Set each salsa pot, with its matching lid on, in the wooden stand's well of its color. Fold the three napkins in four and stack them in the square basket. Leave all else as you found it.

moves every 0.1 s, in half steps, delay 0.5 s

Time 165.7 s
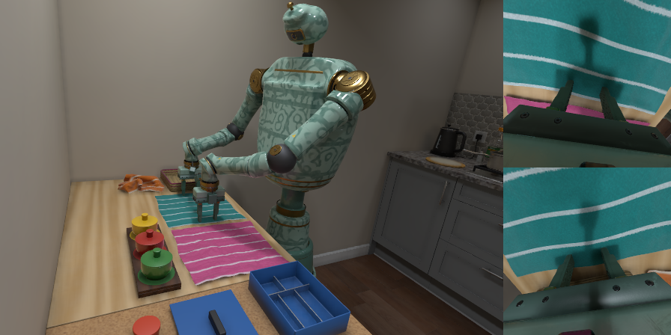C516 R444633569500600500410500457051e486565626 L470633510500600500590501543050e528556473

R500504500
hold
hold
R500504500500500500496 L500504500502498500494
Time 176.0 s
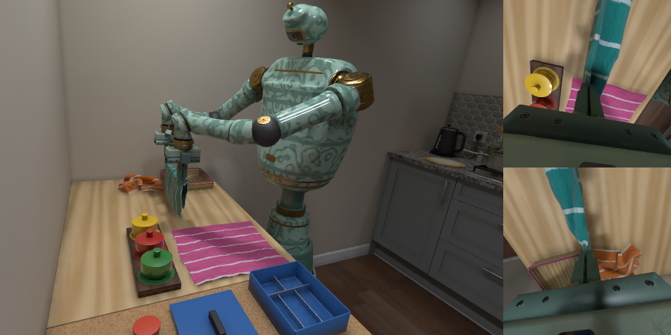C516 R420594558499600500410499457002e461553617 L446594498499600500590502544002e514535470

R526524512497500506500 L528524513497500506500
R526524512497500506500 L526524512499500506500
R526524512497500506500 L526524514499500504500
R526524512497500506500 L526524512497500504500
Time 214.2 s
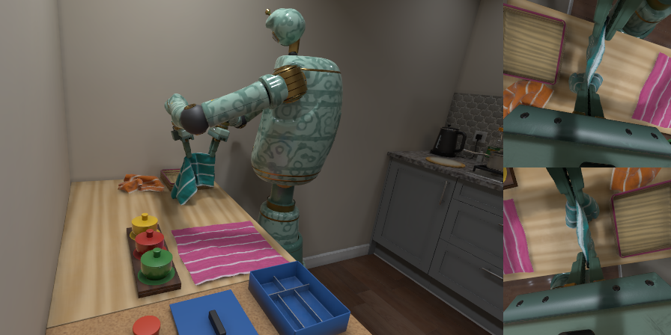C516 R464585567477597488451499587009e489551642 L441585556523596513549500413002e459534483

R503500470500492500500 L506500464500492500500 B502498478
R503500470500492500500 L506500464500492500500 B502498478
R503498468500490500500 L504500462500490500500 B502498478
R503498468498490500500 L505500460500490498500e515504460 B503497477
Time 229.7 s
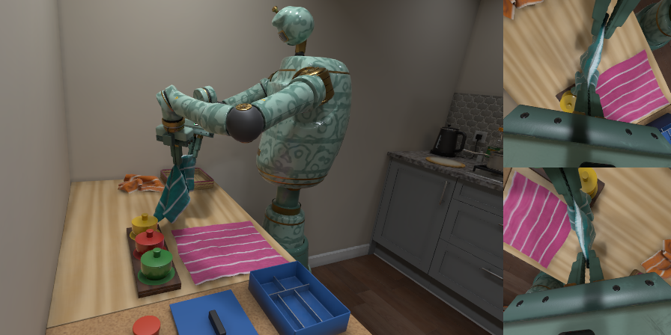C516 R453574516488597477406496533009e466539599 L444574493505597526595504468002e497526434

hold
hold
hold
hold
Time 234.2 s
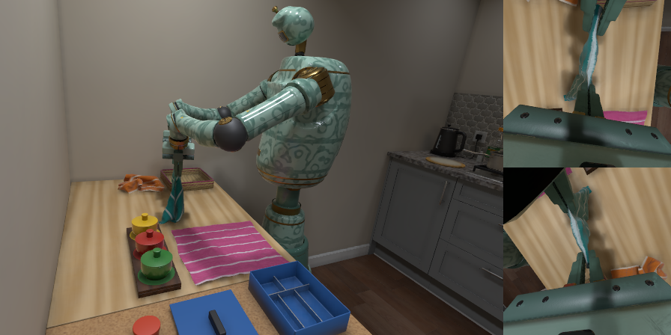C516 R433591545504597474401500483009e471546617 L439595522495597525598500519002e488537453

R523528520 L523528518
R523530520 L521526518
R523530520 L521526518
R521530520 L521526518
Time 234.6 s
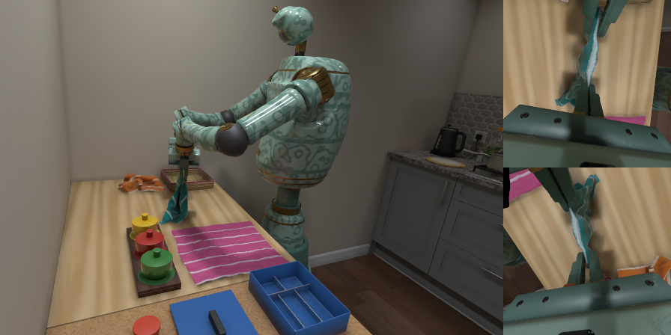C516 R437598548505597474402500481009e475550622 L443600525495597525598500519002e490541455

R523530518 L521528518
R523530520 L521528518
R523530520 L521528518
R523530520 L521526518
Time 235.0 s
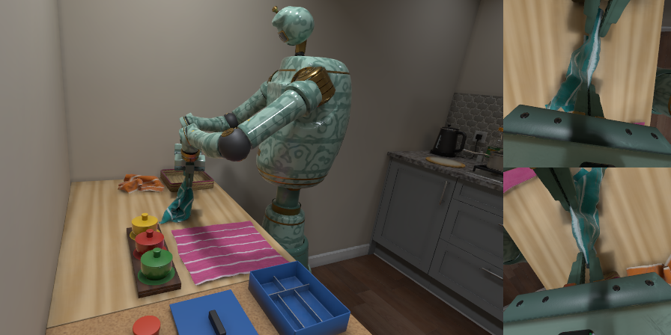C516 R443605553505597474402500481009e480554627 L448607529495597525598500519002e492545457

R523530520 L521526518
R523530520 L522528516
R523530520 L522526516
R523530518 L523526518
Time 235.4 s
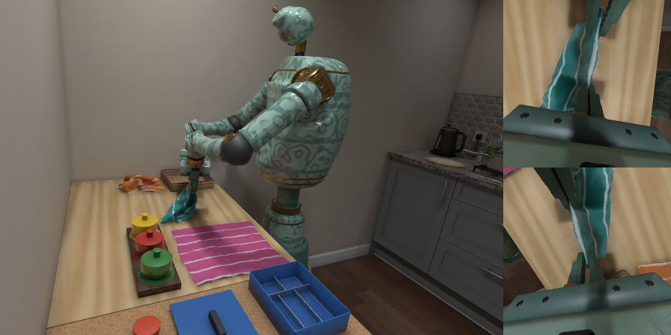C516 R447612557505597474402500481009e484557631 L453614533495597525598500519002e493549459

R525530520 L523526518
R527528523 L525524518
R527526521 L525522520
R527522521 L523520518
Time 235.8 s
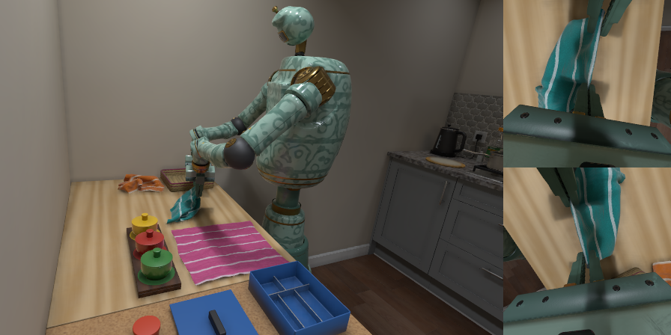C516 R452619562505597474402500481009e489559635 L457620537495597525598500519002e495553462

R523518520e524506514 L522518516
R518514515 L516512513
R512510510 L513506508
L508504503
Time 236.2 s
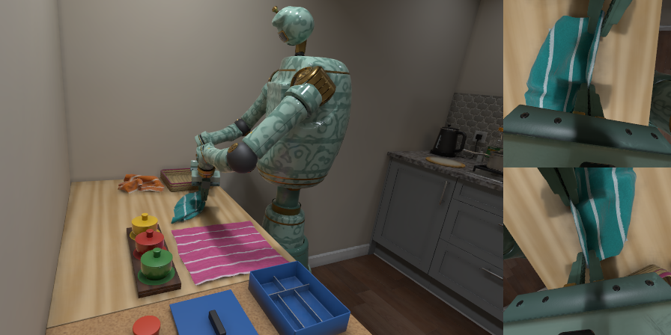C516 R458626566505596474402500481009e494561639 L462626541495597525598500519002e498556465

R502500502 L502500500
hold
hold
R500500500500500500527 L500500500500498500534
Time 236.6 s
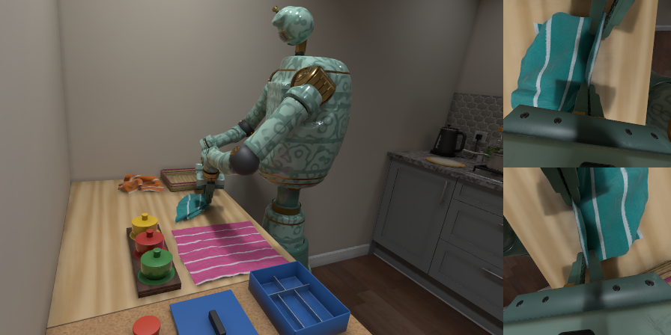C516 R462629569505596474402500481009e499562642 L466629545495597525598500519002e500559468

hold
hold
R502498500
hold
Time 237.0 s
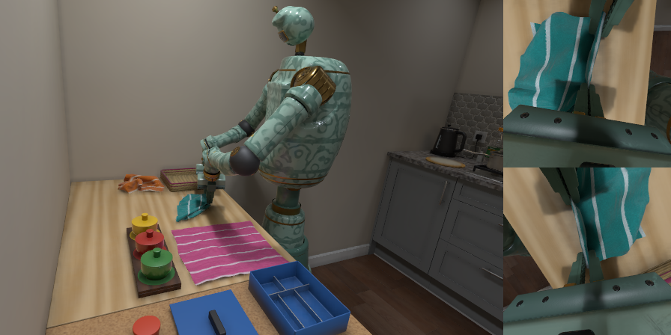C516 R463630570505596474402500481009e500562643 L467630545495597525598500519002e500559468

hold
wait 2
R500488500 L500484498
R500472498 L500468498
R497460495 L496456489
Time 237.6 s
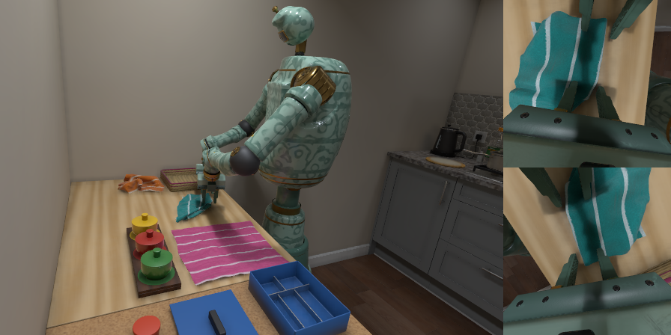C516 R463630570505596474402500481036e500562643 L467630545495597525598500520036e500559468

R489454490502500500500 L489450478
R479458482506500501500 L482458463494502499500
R472466475510500502500 L478472452488502496500
R466474470512500502500 L473478445488500496500
R465478468512500502500 L473480443488500498500
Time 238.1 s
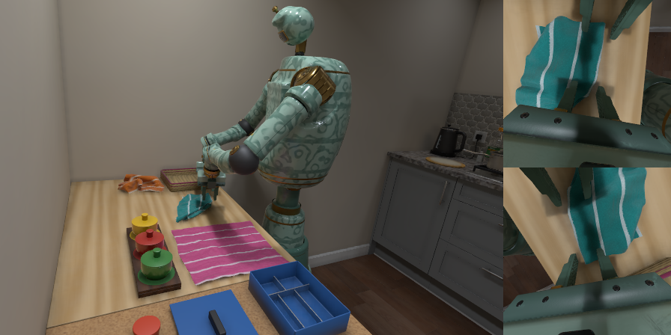C516 R463626570505596474402500481036e499561644 L467625545495597525598500520036e499558467

R463480467512500502500 L475482443488502498500
R465480468510500502500 L473482443490502498500
R465478468510500504500 L473482443490500498500
R463478467512500504500 L475482443488500498500
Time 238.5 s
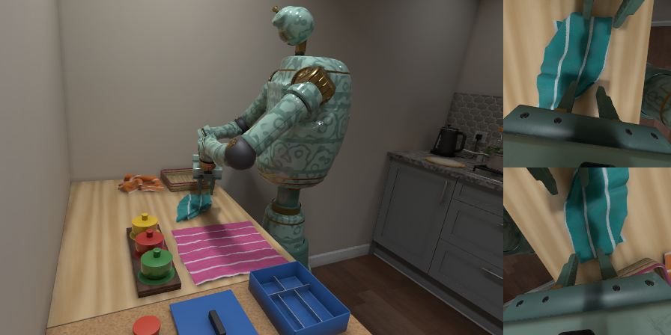C516 R458617566504598479402500481036e493559640 L462617536496598520598500519036e496553461

R463478467512500502500 L473480443488500498500
R465480468510500502500 L473482443490500496500
R466480470510500504500 L476482447490500496500
R470482475510500504500 L480482452490500498500
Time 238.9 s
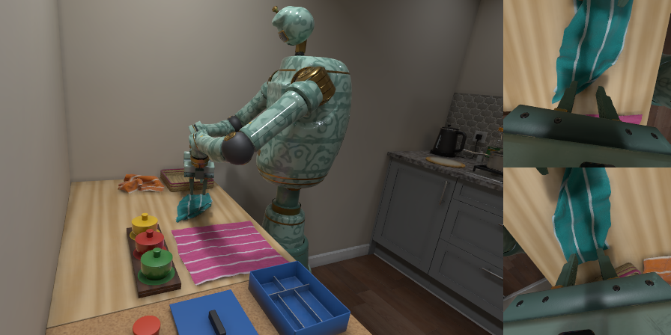C516 R450613559503599487402500481036e485557630 L456613523497599513598500519036e494547456

R477486480 L484486463
R486490486504500501500 L487492478496500499500
R493494493 L494496489
hold
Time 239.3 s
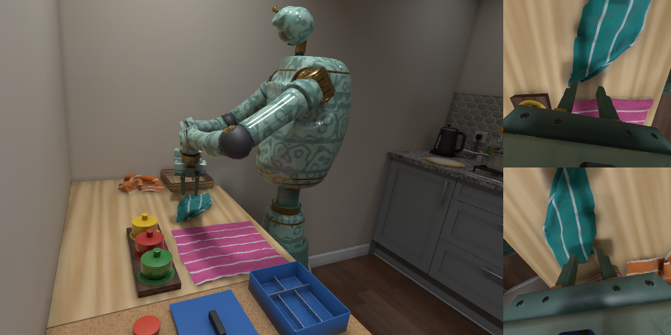C516 R442609551501600496402500481036e477554618 L451609511500600505598499519036e493542451

hold
hold
hold
R504514501 L500514500
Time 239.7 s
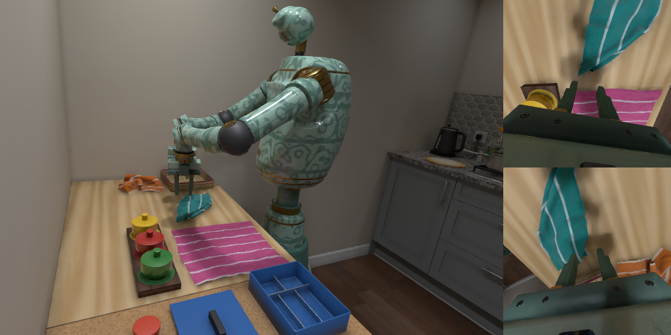C516 R437606547500600500402500481036e474550610 L447606504500600501598500519036e492539449

R506530501500502500504 L498530500500500500504
R508544501 L496544499
R508554501500500502504 L494554497
R508560501 L496560497498500502500
R508558501 L496560497
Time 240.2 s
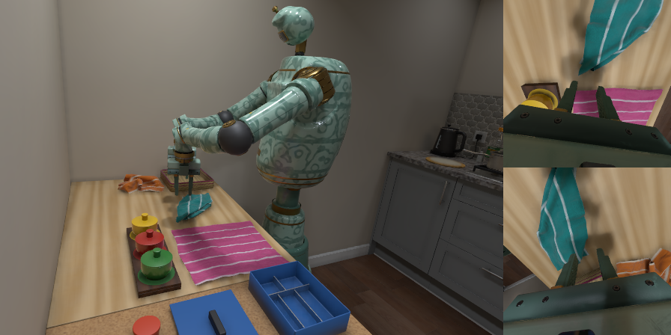C516 R437606547500600500402500481036e473550610 L447606504500600501598500519036e492538449

R506554501 L498556500
R504550501 L500550500500500502503
R502538500 L500536500
R502524500 L500524500
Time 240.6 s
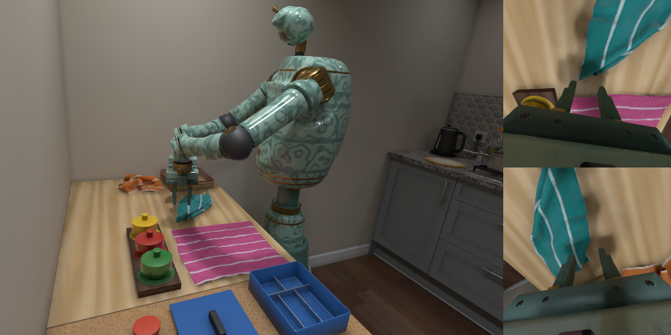C516 R438617548500600500402500481042e476553609 L446617503501600500598499519040e493543452

R500510500 L500512500
R500502500
hold
hold
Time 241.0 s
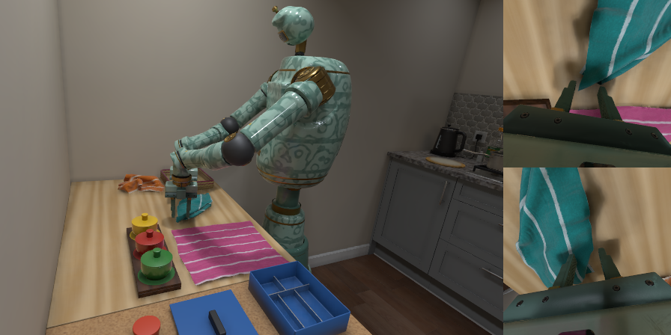C516 R439628548500600500402500481042e479557606 L445628503500600499598500519041e494548457

hold
hold
R500500500
R500502500 L500502500
R502504500 L500504500
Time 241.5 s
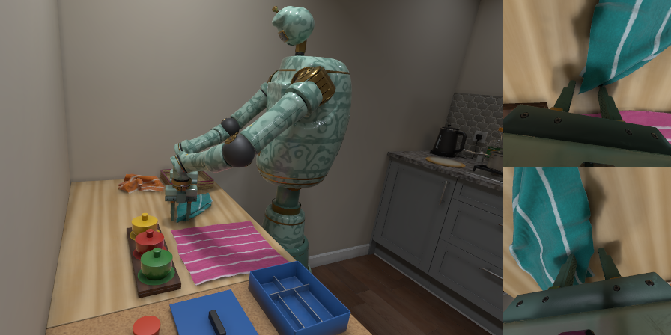C516 R439631548499600500402499481042e480557605 L445632503500600499598501519043e495550458

R502504500 L502504502
R500504500 L502504500
R500504500 L500504500
L500504500
R502504500 L500504500
R502504500 L500504500
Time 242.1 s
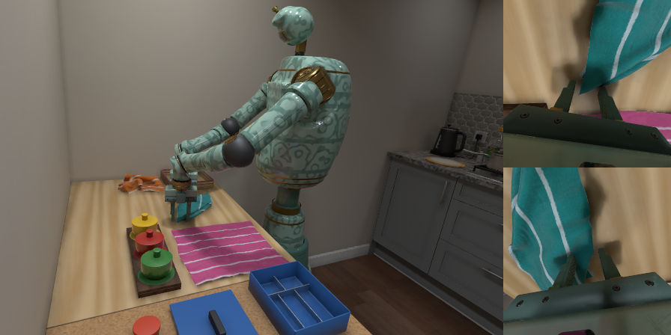C516 R439632548499600500402499481042e480557605 L445632503500600499598501519043e495550458

R500504500
R500504500
R500506500
L500504500500500500500
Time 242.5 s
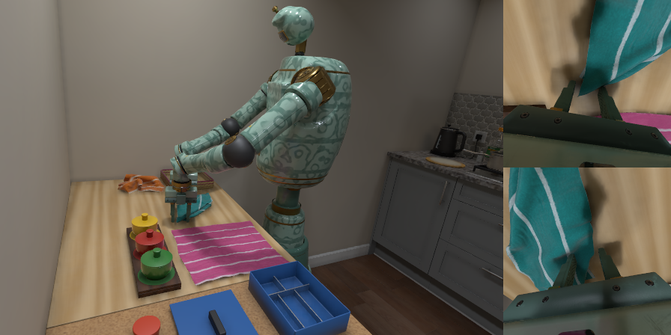C516 R439633548499600500402499481042e480557604 L445633503500600499598500519043e495550459

hold
hold
R500504502500500500495 L500504500500500500494
hold
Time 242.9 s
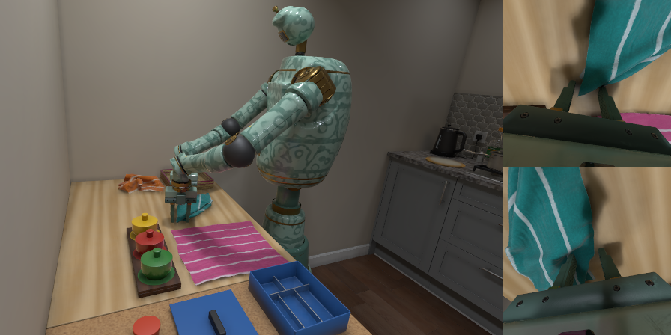C516 R439633548499600500402499481042e481558604 L445633503500600500598500519043e495550459

hold
hold
hold
hold
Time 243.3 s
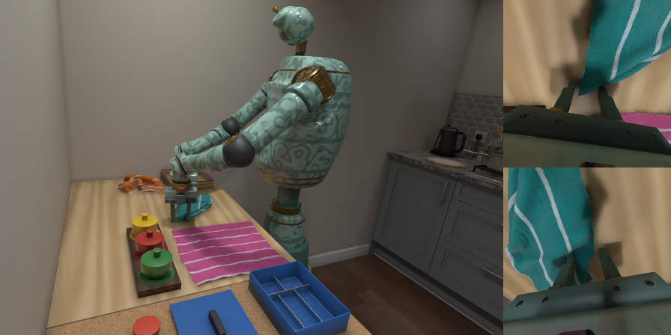C516 R439633548500600500402500481042e480557603 L445633503500600500598500519043e495550459

R500504500500500500494 L500502498500500502494
hold
L500504500
hold
R500502502500500502494 L500504500498500500494
hold
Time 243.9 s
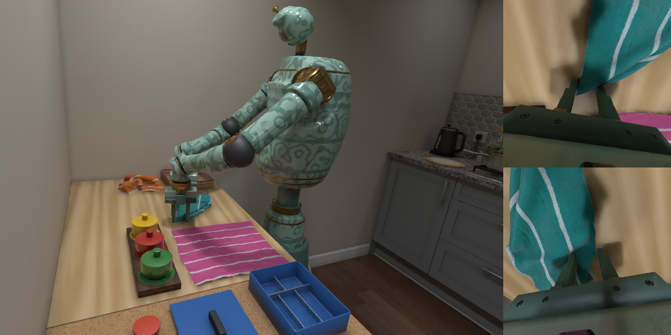C516 R440633548500600500402500481033e480557604 L445633503500600500598500519031e495550459

R498504502
hold
R500504502500502500495 L500504498500500500495
hold
hold
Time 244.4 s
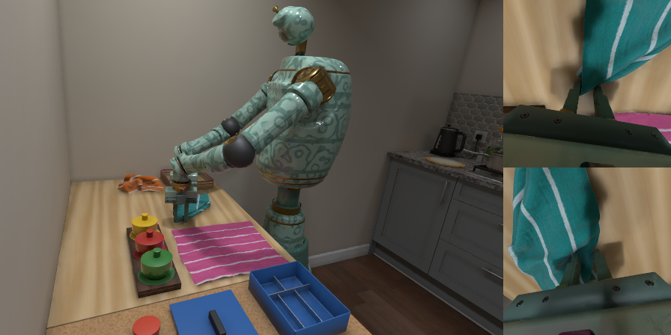C516 R440633548500600500402500481025e480558604 L445633503500600500598500519025e495550459

hold
R500504502500500500494 L500504500500500502494
hold
hold
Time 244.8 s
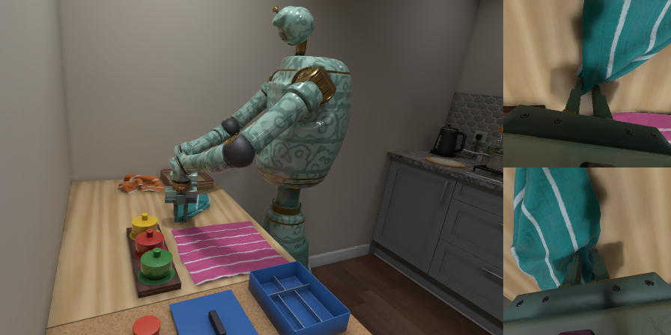C516 R440633548500600500402500482020e481558604 L445633503500600500598500519021e495550459

hold
R500504500500500502495 L500504500498500500495
hold
R500504502
hold
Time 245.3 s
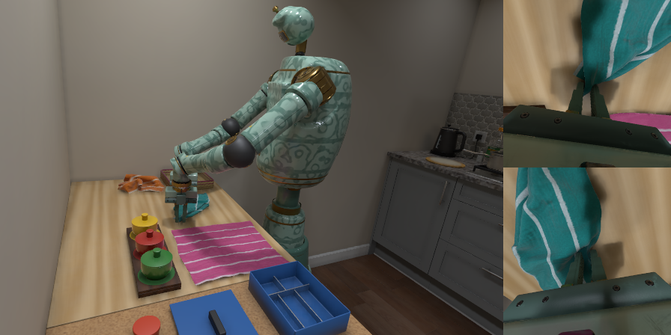C516 R440633548500600500402500482015e481558604 L445633503500600500598500519015e495550459

R500504500500500500497 L500504500500500500496
R500504502502500500505 L500504500500500500504
R500504502 L500504498500500500504
hold
R500504502500500500495 L500502500500500500490
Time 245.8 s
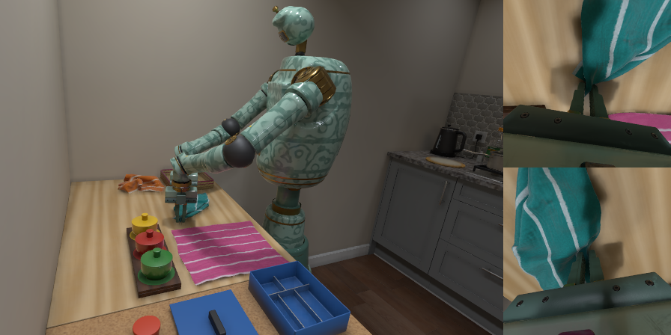C516 R440633548500600499402500482010e481558604 L445633503500600499598500519011e495550459

L500504500
hold
hold
hold
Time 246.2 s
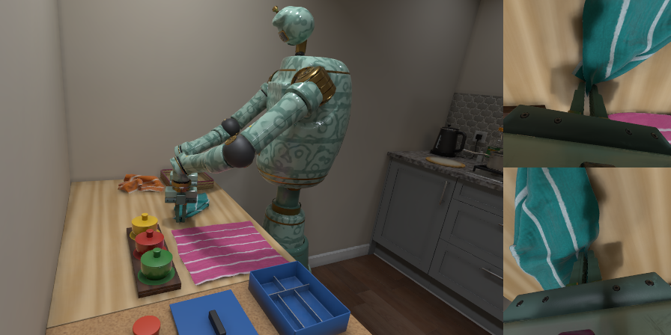C516 R439633548499600500402499482005e481558604 L445633503500600500598500519010e495550459

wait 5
R500496502 L500494500
R500484502 L500484500
R500470500 L500472500
R500462500 L502462500
R500460500 L502460500
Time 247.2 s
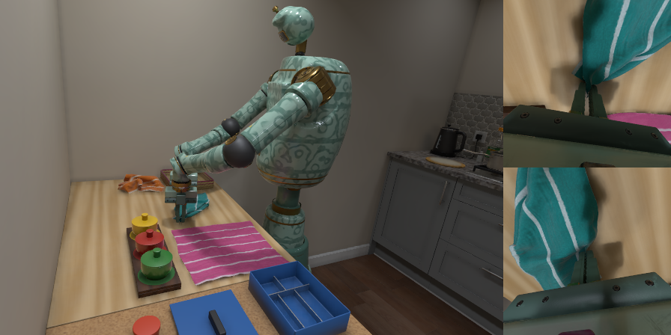C516 R439633548499600500402499482002e481558604 L445633503500600500598500519009e495550459

R500460500 L500460500500502500500
R500460500 L500462500
R500458500 L502460500
R500460500 L502460500
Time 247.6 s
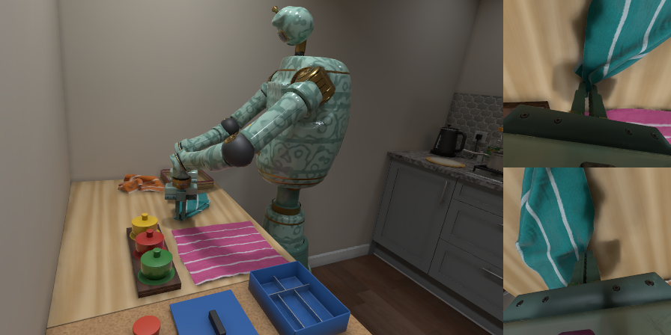C516 R439629548499600500402499482002e480557605 L445629503500600500598500519008e495549457

R498460502500502498500 L502462500
R498460500 L500462500
R500460500 L502462500
R500460500 L502462500
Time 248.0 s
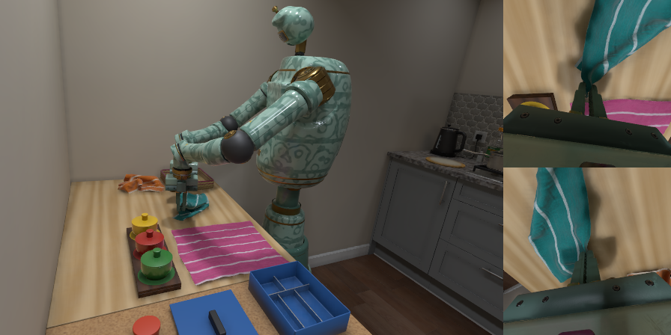C516 R439620548499600500402499482002e478556608 L446620503500600500598500518008e494546454

R500458500 L500460500
R500460500 L502460500
R498460500 L500460500
R496460499 L500462500
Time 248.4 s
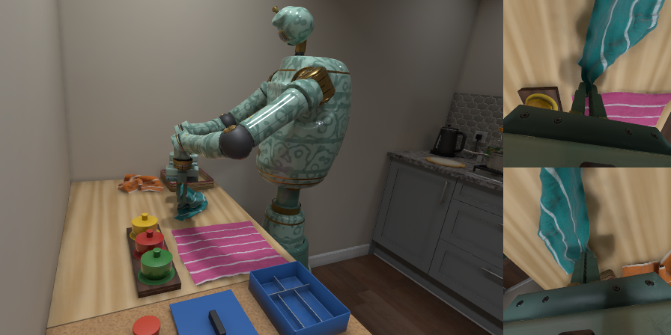C516 R439612548500600500402500482002e476553610 L446612503500600500598500518008e493542451

R494460499 L500462500500502500500
R494460499498498502500 L498462500500500502500
R492460499497496506500 L498460502499498504500
R492460501497496506500 L498462500499496506500
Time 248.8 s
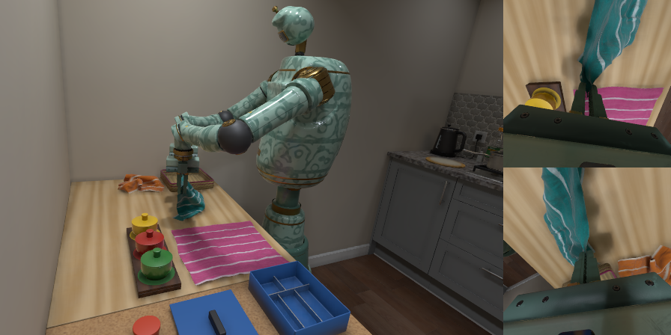C516 R438604548500600500402500482002e474550611 L446604503500600500598500518008e492538449

R490460500497496506500 L496462499501496506500
R488460498497496506500 L496462499501496504500
R488460496495496503500 L494460499501496504500
R488460498495496503500 L494460499501496506500
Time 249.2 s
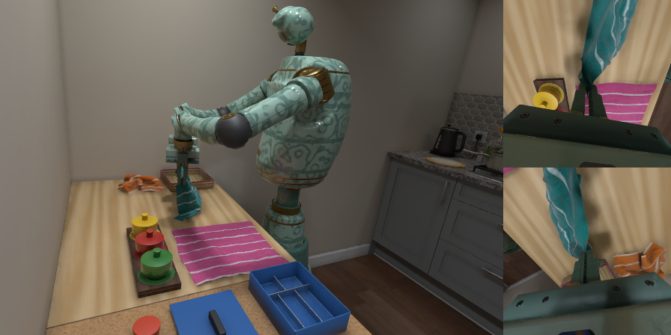C516 R437594548499600499402499481002e471546612 L445595503499600500598501518008e490533447

R488460500497496506500 L494460499501496506500
R488460498497496506500 L496462499501496506500
R488462498497496506500 L494462499501496506500
R486462498497496506500 L492462499501496506500
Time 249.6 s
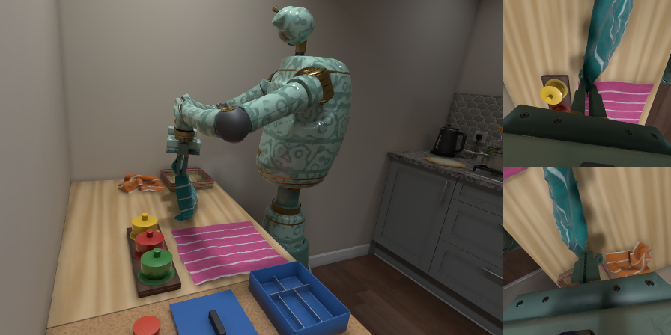C516 R435585547495600497403494478002e468543614 L445586503494600500598505521008e490529445

R485462495497496506500 L490460498501494506500
R483462493495496505500 L490462496499494506500
R481464493495494505500e495490493 L488462496499496506500
R479464492497494508500e495492493 L488464496499496508500
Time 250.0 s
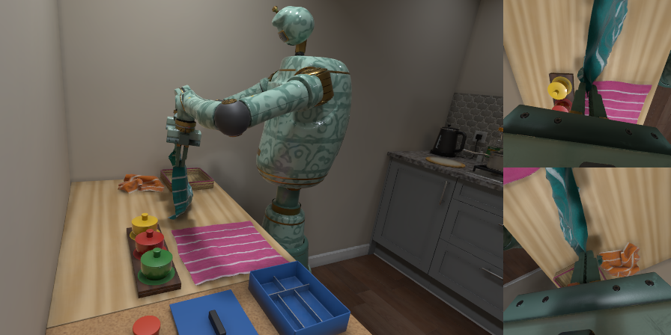C516 R432577547492599494404490475002e466538615 L443578503489599501596510524008e489524443

R479464492497496508500 L487464494499496508500
R479466492497496508500 L485464493499496508500
R477466492495496507500 L483464493499494508500
R477466490495496507500 L483464493499494508500
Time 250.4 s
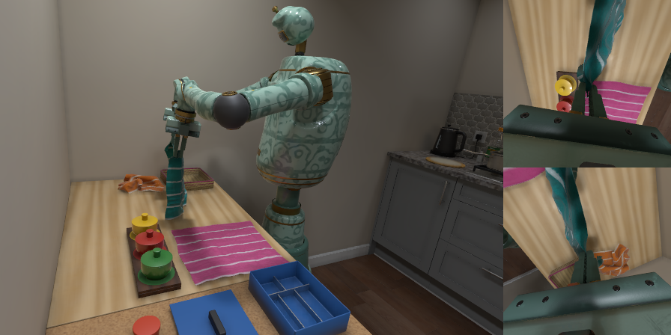C516 R428569546488599490405486472002e464534615 L441569502485599500595515528008e488520442

R477468490497496508500 L483464493499496508500
R475466490497496508500 L481464493499496508500
R475466490495496507500 L481466493499494508500
R479470492495496507500 L483468493499496508500
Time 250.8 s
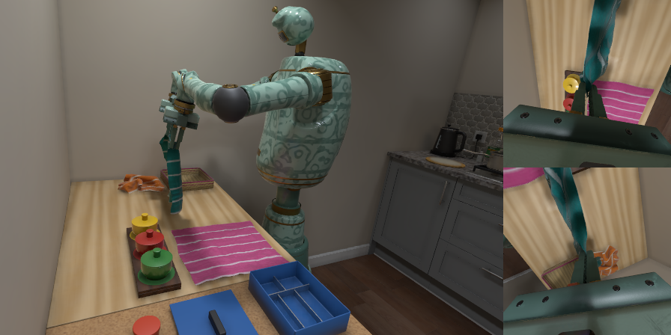C516 R424562545484598488407481470002e462531613 L438563501480598499593520530008e487515441

R481472493497496508500 L485470493499496508500
R485478493497496506500 L488476496499496506500
R490484496 L492484497499498504500
R496492499500500502500
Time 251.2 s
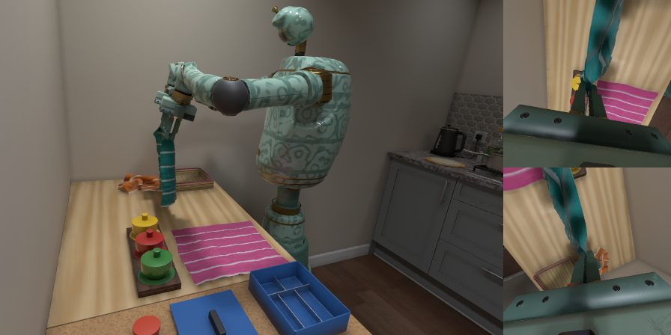C516 R418555542479597484409475468002e461528611 L434555500474597498591525534008e487511441

hold
hold
hold
hold
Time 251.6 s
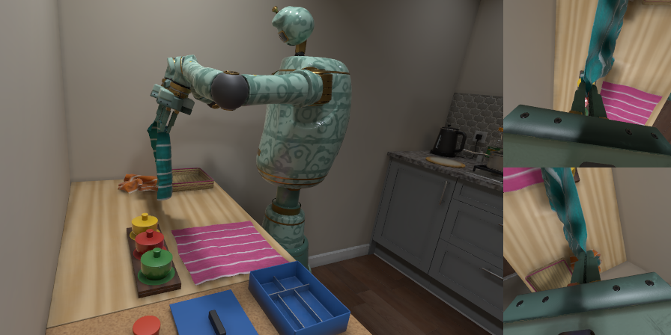C516 R414549541475595481411470465002e460525609 L430548498469595496588531537008e486508441

hold
hold
L502498500
hold
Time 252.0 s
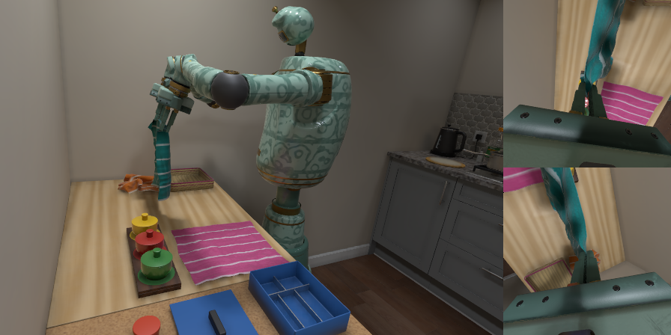C516 R413548540475595481411469466002e460525609 L430548498468595496588531537008e486507441

L502498500
hold
hold
hold
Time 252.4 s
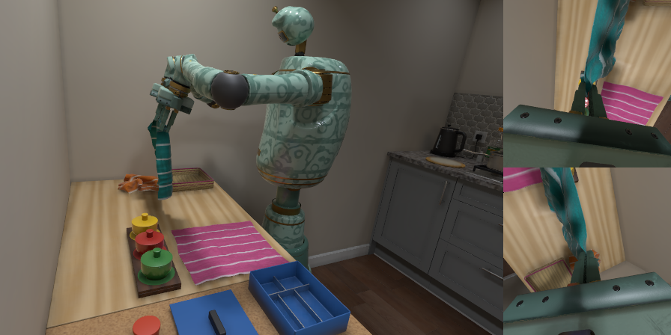C516 R413548540475595481411469466002e460525609 L430548498468595496588531537008e486507441

hold
hold
hold
hold
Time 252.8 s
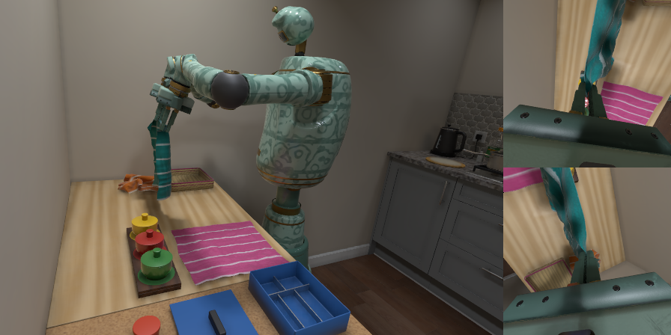C516 R413548540475595481411469466002e459525609 L430548498468595496588531537008e486507441

hold
hold
R490502496500496502500 L492506497499496504500
R479508492497494506500 L485514495499492508500
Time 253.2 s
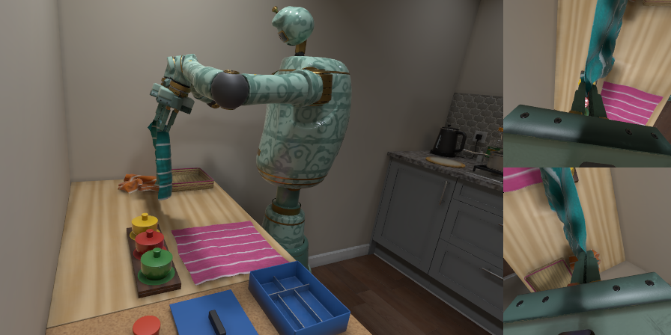C516 R413548540475595481411469466002e459525609 L430548498468595496588531537008e486507441

R471518489496492510500 L488528498499490506500
R473526491496490510500 L498538502499490504500
R494534501500492502500e511528498 L513540508502494498500
R516538511503498494500 L528536513503500494500
R530538515503500492500 L534534514503502492500
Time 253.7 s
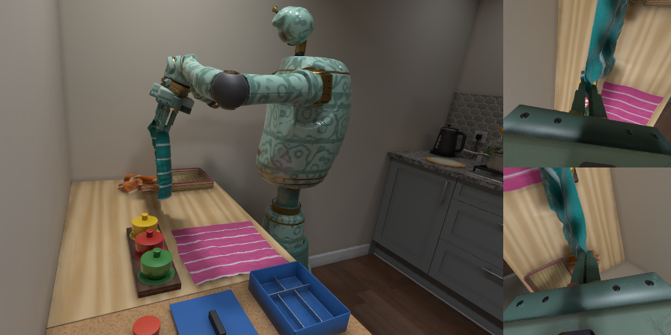C516 R412548540475595480412469465002e460525608 L430548498467594495587532538008e486508441

R534536518503500492500 L534534516503500492500
R534534518503500492500 L534534518503500492500
R534536516505498493500 L534534518503500492500e503524505
R534536516505498493500 L534534516501500492500
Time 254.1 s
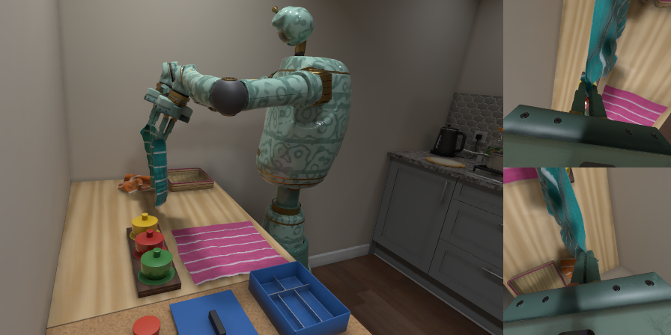C516 R408554539472593477415465460002e461530607 L429556498466594493584534543008e486512442

R532534515505500495500 L532534513501500494500
R532534517503500494500 L532534515501500494500
R534536516503500494500 L532534515501500494500
R534536516505500495500 L532534515501500494500
